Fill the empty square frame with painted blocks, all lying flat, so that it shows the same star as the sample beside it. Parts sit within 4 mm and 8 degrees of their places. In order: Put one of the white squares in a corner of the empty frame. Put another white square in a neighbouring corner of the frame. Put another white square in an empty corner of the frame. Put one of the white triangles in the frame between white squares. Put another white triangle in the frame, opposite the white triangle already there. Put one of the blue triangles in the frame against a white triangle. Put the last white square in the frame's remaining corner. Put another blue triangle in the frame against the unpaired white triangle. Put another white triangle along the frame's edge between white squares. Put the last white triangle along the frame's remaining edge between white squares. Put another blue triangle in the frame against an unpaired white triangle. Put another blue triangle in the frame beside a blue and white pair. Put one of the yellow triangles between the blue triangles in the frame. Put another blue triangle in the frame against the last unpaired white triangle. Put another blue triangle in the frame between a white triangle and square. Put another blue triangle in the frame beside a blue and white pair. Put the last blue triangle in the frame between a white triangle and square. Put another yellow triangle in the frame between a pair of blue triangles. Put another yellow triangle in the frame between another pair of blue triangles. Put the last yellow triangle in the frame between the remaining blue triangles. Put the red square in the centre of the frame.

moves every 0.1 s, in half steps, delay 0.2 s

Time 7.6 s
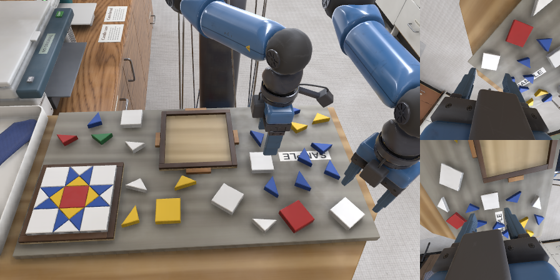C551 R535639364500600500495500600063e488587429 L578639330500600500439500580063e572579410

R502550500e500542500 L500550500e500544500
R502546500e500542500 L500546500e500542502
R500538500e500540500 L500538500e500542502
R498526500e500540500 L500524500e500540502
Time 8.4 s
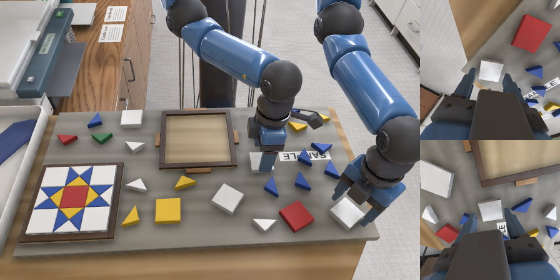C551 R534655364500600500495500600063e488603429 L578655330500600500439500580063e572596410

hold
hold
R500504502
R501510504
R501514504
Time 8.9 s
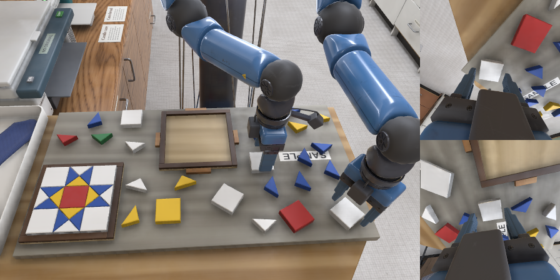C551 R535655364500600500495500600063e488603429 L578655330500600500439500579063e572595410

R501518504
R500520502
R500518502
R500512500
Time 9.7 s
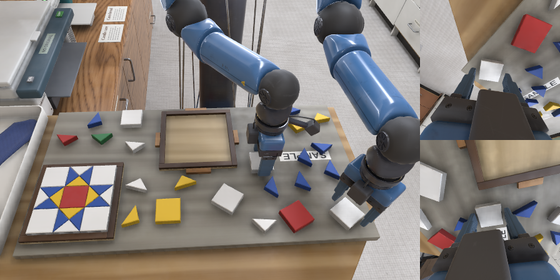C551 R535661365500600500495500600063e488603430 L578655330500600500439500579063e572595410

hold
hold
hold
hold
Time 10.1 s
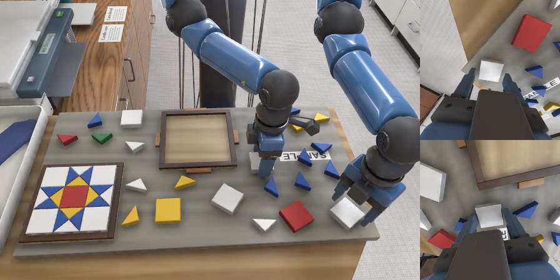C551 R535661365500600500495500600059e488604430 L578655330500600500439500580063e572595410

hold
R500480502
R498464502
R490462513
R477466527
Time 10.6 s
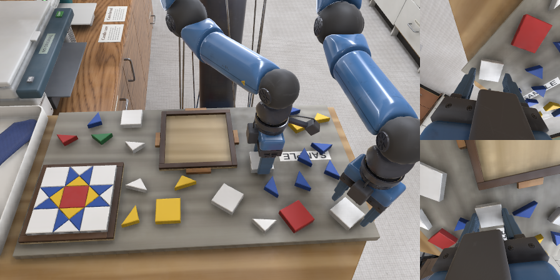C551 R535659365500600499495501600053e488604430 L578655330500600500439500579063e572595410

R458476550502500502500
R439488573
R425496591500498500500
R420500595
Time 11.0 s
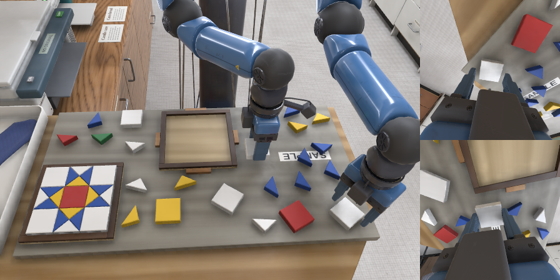C551 R530652371500600500495500600053e484607435 L578655330500600500439500579063e572595410

R427504586
R441508570502500502500
R460508550
R478506529
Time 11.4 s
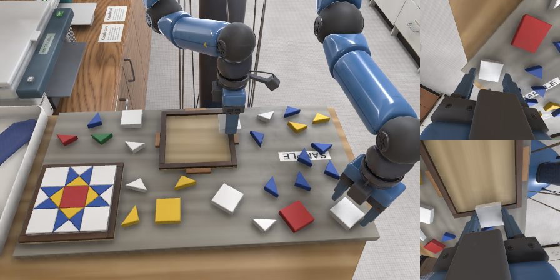C551 R514652390501600499495501600053e470616454 L578655330500600500439500580063e572595410

R490504513
hold
hold
hold
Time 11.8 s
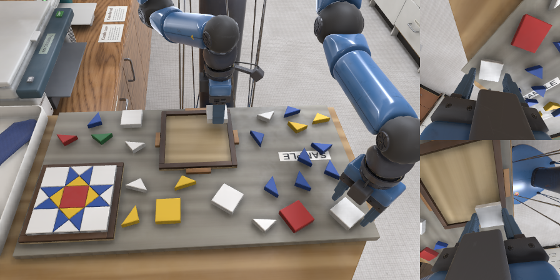C551 R508653398500600500494500600053e465617461 L578655330500600500439500579063e572595410

hold
R498508500500498500500 L500506502
R498518500 L499516504498502502500
R500526502 L498522502
R500526502 L500522500
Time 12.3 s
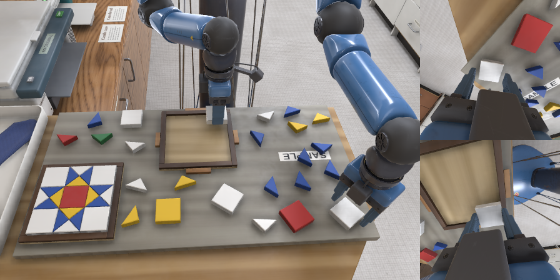C551 R507654398500600500494500600053e465617461 L578655330500600500439500580063e572595410

R500520502 L500516500
R500512502 L500510500
L500504500
hold
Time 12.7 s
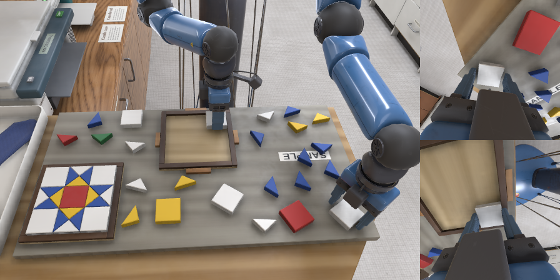C551 R507659398500600500494500600053e464618463 L578660331499600500440500580063e572596410

hold
R500502500500500500510 L500500500500500500486
R500502500500500500506
hold
hold
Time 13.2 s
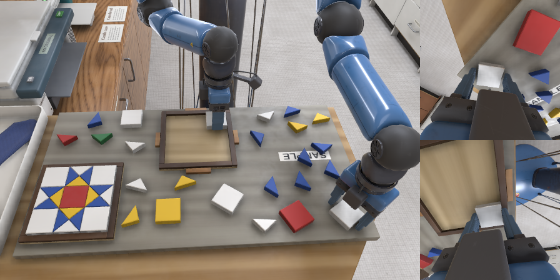C551 R507659398500600500494500600053e464618463 L578661331499600500440500580063e572596410

hold
hold
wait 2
R500488500 L500482500
R498474500 L498464502
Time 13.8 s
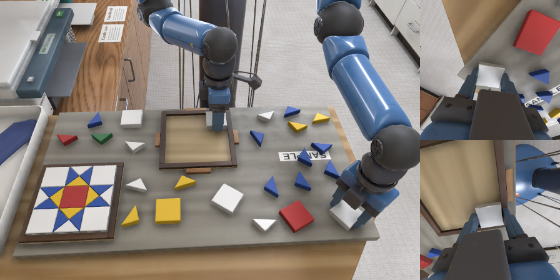C551 R507660398500600500494500600059e464618463 L578661331499600500440500580053e572596410

R490470501 L487462508500502500500
R478476501500500500505 L472468518500506500500
R456484502 L446478533502514500500
R436490503 L423486545502520500500
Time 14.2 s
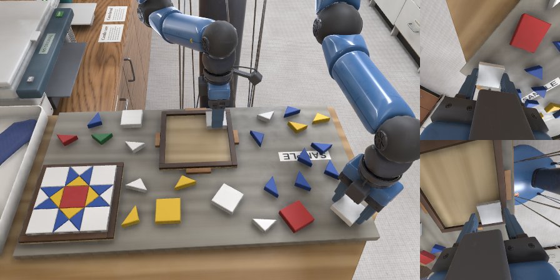C551 R507655398500600500494500600059e464617462 L577655331499600499440500580053e572597411

R420496503 L406494555500522500500
R413498502 L397498558500524500500
R413500502 L395500560500526500500
R415500501 L397500560500526500500
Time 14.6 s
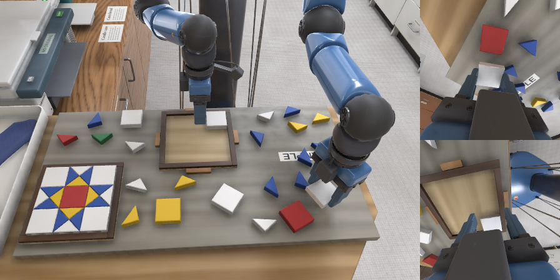C551 R494653398500600500494500600064e461618467 L562651340500600499452500588053e565603420

R415500501 L397500560502524502500
R413500502 L397500560502524502500
R413502502 L397502560500526500500
R415504501500498502500 L399504558500524500500
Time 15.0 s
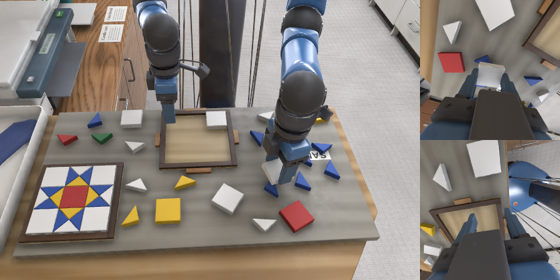C551 R475653399501600500494500600064e459618473 L538651354500600500469501595053e557608430

R424508502 L410504552500522502500
R437510500 L425506544502518502500
R458508500 L449506529502512500500
R474504499 L472504516500508500500
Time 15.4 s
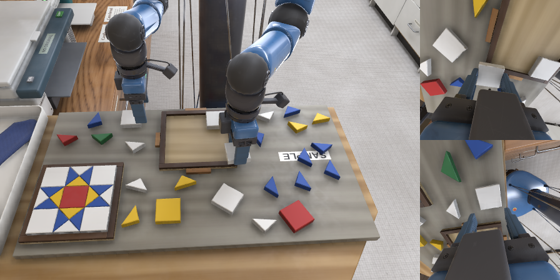C551 R457654399501600500493500600064e460618475 L517652367500600499487501599053e551610437

R488502500 L487500506
L496500503
hold
hold
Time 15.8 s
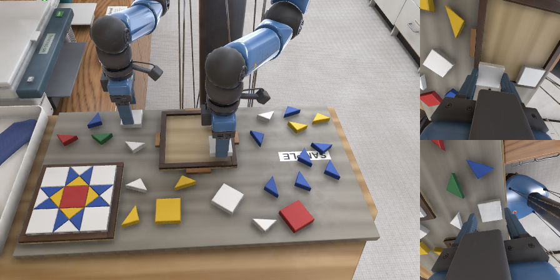C551 R450655399500600500493500600064e460618475 L509653371500600500494500600053e549610438

hold
R502508502 L500508498
R503516504 L500516498
R502520502 L500522500
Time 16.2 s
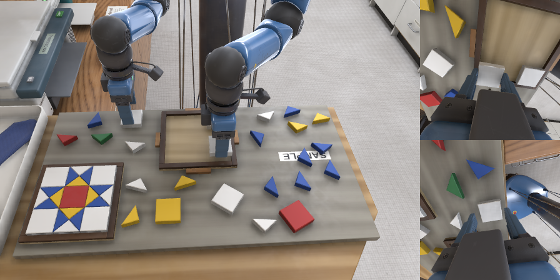C551 R450655399500600500493500600064e460618475 L509653371500600500494500600053e549610439

R500520500 L500526502
R500516500 L500520500
R500510502 L502510498
L502504498
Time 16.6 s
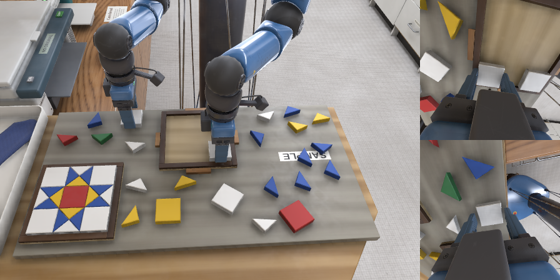C551 R450659399500600500493500600064e460618477 L509658371500600500494500600053e549611439

R500500500
hold
R500500500500500500486 L500502500500500500510
L500502500500500500506
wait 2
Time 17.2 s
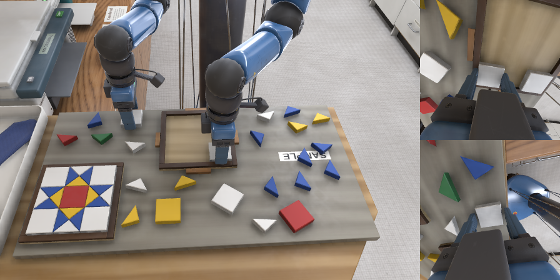C551 R450661400500600500493500600064e461618477 L509659371500600500494500600053e549611439

hold
hold
hold
hold
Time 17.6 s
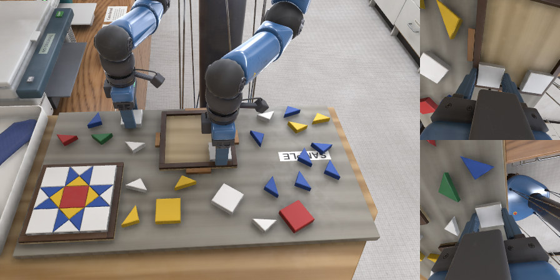C551 R450661400500600500493500600053e461618477 L509659371500600500494500600059e549611439

R500482500 L500486500
R502464500 L502474498
R508460499 L506472487
R518466498 L514476472500502500477
R536478495500502500500 L527484446500504500500
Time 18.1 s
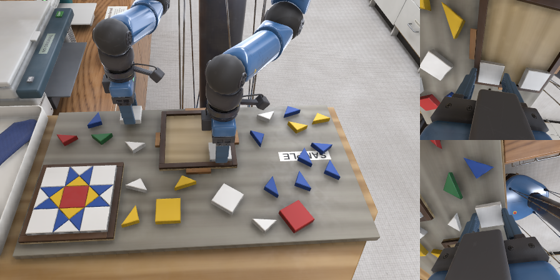C551 R451656399500600500493500600053e460618476 L509656370500600500494500600059e549610439

R552488493498502500500 L540492420500506500500
R561496492 L546496403500506500500
R565500491 L550498394500506500500
R567500491 L552500392500506500500
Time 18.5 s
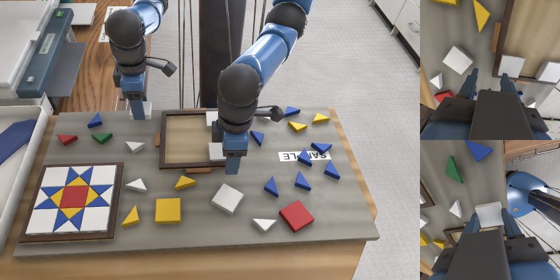C551 R459652398499600499494501600053e460618475 L516653356500600500497500600045e549607430

R566500493 L552500394498506500500
R558502494 L546504407498506500500
R548506496502500498500 L536508423498506500500
R534506497 L525508446
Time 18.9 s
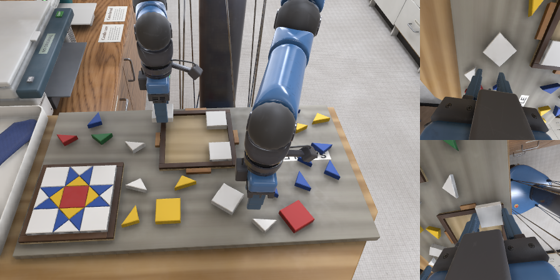C551 R474652397499600499494501600053e459618472 L527653333500600501502499600036e550595412

R520504497 L514504470
R508502501 L504502487
L501500496
hold
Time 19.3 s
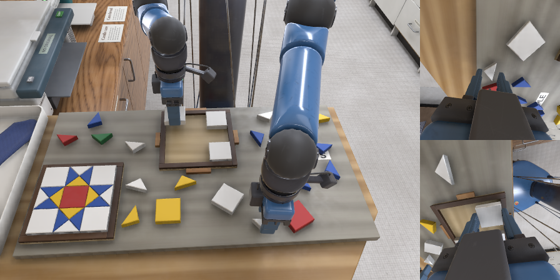C551 R480653396500600500494500600053e460618469 L532655323499600501504500600036e551583400

hold
hold
R500508500 L498508500
R500518500 L498514502500502500500
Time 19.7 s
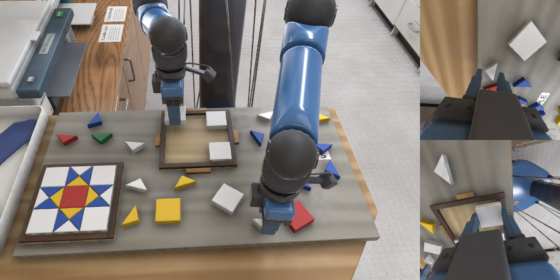C551 R480653396500600500494500600053e460618469 L532655323500600500504500600036e551582399

R500524500 L500518502
R500524502 L500520502
R500518502 L500516500
R498510500 L500508498
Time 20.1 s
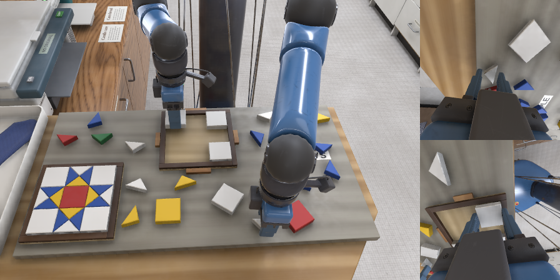C551 R480657396500600500494500600053e459618470 L532659323500600500505500600036e550581398

R498506500 L500502500
hold
hold
R498502502500500500510 L500500500500500500486
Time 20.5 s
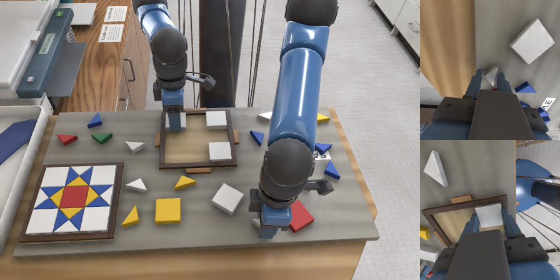C551 R480659396500600500494500600053e459618471 L532660323500600500505500600036e550580397

R500502502500500500505
hold
hold
hold
hold
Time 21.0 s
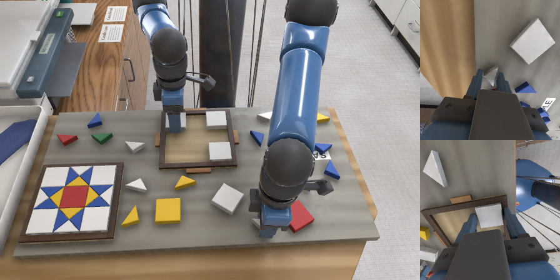C551 R480659396500600500494500600063e459618471 L532661323500600500505500600034e550580398

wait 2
R498486500 L500482500
R498474500 L498466502
R495472495500502500500 L494462513500508500500
R488476489500502500478 L490468530500520500500
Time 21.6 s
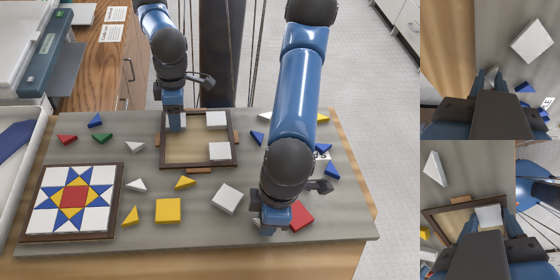C551 R480658396500600500494500600058e459618471 L532659323500600500505500600026e550581398

R477482479500504500500 L481478557502540500500
R466490470500506500500 L471490585502556500500
R459496465500506502500 L465496602500568500500
R456498461500506502500 L462500610500574500500
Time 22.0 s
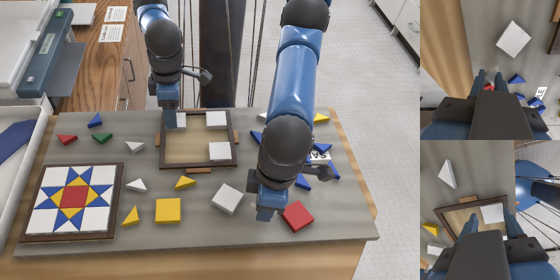C551 R477653394500600500495500600058e460618468 L530652329499600500521500598026e551590407

R456498461500508500500 L463502614502578500500
R455500462498508500500 L463502614502578500500
R454502460498508502500 L461502612502576500500
R456502461500508502500 L462504610502576500500
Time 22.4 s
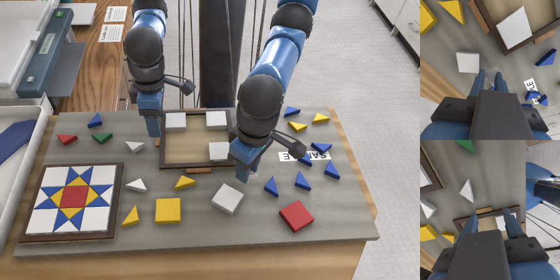C551 R468653385500600501501499600056e460617461 L522651353500600499568501573026e551605426

R461504465500506500500 L467506597502568500500
R468508472498504500500 L472508580502556500500
R479510481 L481508557502538500500
R488506487500502500500 L488506534502522500500
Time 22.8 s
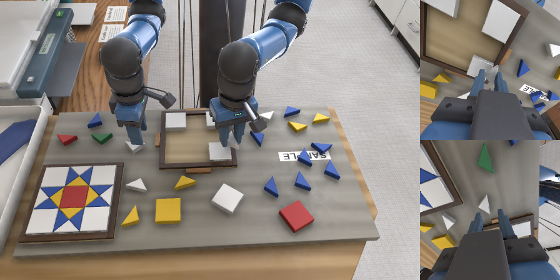C551 R458654377500600500506500600036e459616454 L514652376500600499596500526026e553613443

R495502495 L494502515500512500500
L499500504
hold
hold
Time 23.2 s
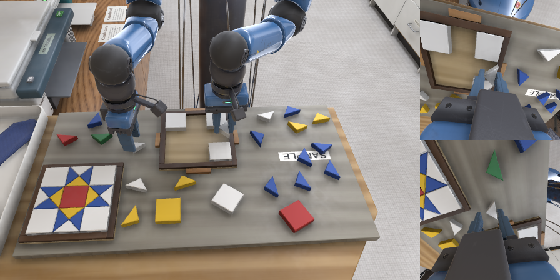C551 R455655374500600500508500600036e459616451 L511653384500600500600500507026e554614449

hold
R500508502 L500508500
R503516504 L500518500
R503520504 L500522500
R500520502 L500524500
